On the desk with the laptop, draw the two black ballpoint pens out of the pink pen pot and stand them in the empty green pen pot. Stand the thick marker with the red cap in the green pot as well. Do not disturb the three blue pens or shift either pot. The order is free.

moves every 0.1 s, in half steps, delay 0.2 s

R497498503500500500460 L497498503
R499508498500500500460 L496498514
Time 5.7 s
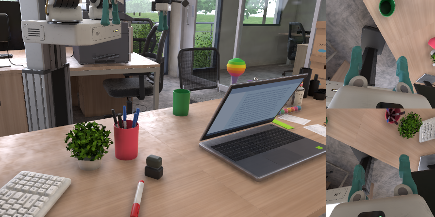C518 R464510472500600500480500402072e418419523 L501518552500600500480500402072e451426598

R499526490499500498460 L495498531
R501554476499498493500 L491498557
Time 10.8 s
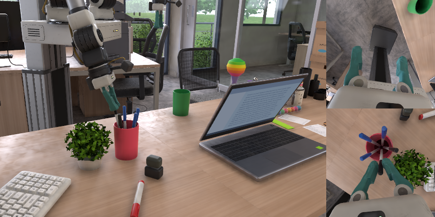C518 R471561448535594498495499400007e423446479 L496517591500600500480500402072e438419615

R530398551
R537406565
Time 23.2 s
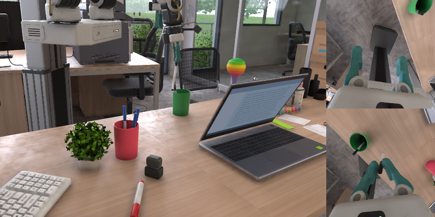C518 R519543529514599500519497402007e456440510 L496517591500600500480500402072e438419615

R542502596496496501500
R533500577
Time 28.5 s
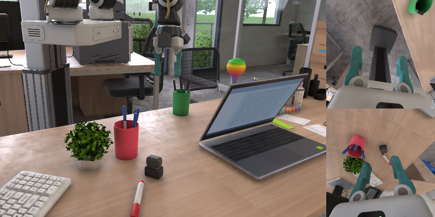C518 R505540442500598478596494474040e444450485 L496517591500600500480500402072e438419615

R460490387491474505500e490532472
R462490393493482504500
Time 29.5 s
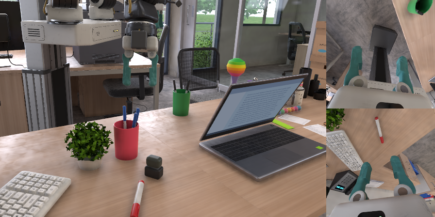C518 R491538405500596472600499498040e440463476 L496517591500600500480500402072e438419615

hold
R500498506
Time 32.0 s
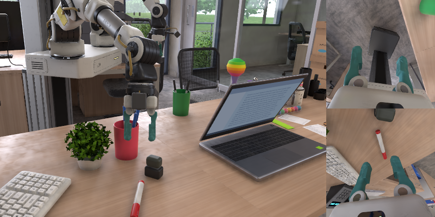C518 R492573406500596472600499498040e441498476 L496553591500600500480500402072e439453615

R500542503e502548499 L500542503e500546500
R498542501e500548500 L500544503e500546500
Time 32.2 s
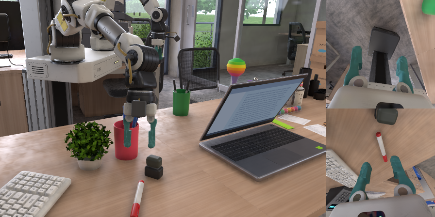C518 R491577406501596472600499498040e441503476 L496557591500600500480500402072e439458615

R497538503e500546500 L498540504e498546501
R497530503e498540501 L497532503e493544504
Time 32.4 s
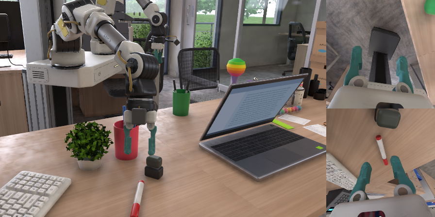C518 R492582406501596472600499498040e441507476 L496561591500600500480500402072e439463615

R497518503e498528501 L498520501e494530502
R498506501
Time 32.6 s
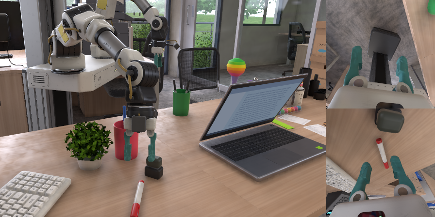C518 R491586406501596472600499498040e441511476 L496566591500600500480500402072e438467615

hold
R500498503
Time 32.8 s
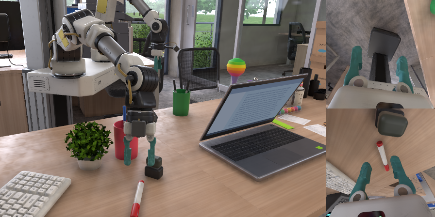C518 R491588406501596472600499498040e440513476 L496567591500600500480500402072e437469615

hold
hold
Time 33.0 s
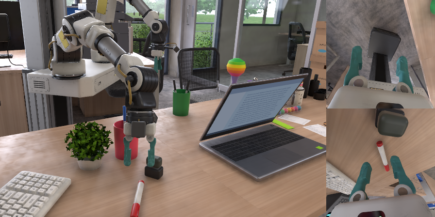C518 R491587406501596472600499498040e441513476 L496567591500600500480500402072e438469615

R498500501
R500510500
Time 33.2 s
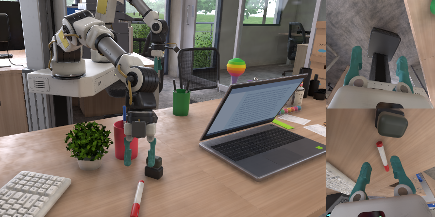C518 R491587406501596472600499498040e441513476 L496567591500600500480500402072e438469615

R502524496
R504542492500502500500
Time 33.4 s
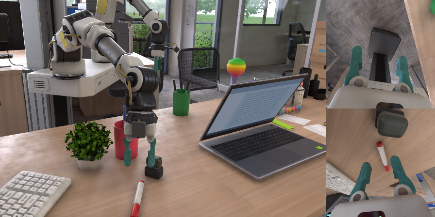C518 R492588406501596472600499498040e441513476 L496567591500600500480500402072e438469615

R504554489
R502552490
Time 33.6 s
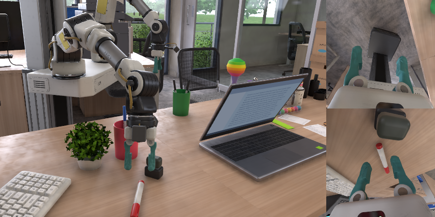C518 R492592405500596472600499497040e442517475 L496567591500600500480500402072e438469615

R500542494
R497526497
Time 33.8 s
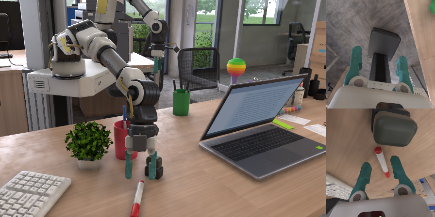C518 R492598403500596472600499497040e443522474 L496567591500600500480500402072e438469615

R499514498
R500506500
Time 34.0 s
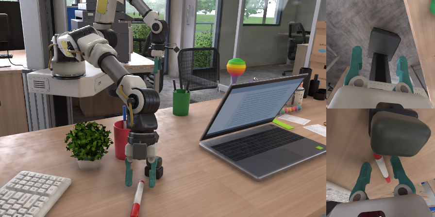C518 R492601403500596472600499497040e444525474 L496567591500600500480500402072e438469615

R500504503
hold
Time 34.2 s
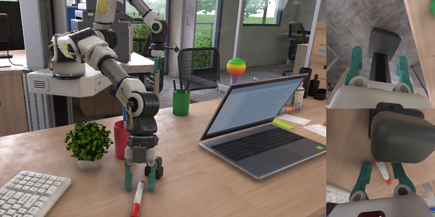C518 R492602403500596472600499497040e444526474 L496567591500600500480500402072e438469615

hold
R498502501502500499460
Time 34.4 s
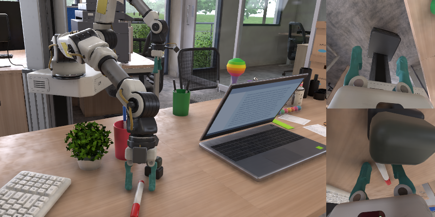C518 R492602403500596471600499497040e444526474 L496567591500600500480500402072e438469615

hold
hold
hold
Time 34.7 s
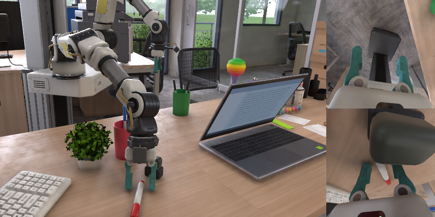C518 R492602403500596472600499497040e444526474 L496567591500600500480500402072e438469615

hold
R500500503
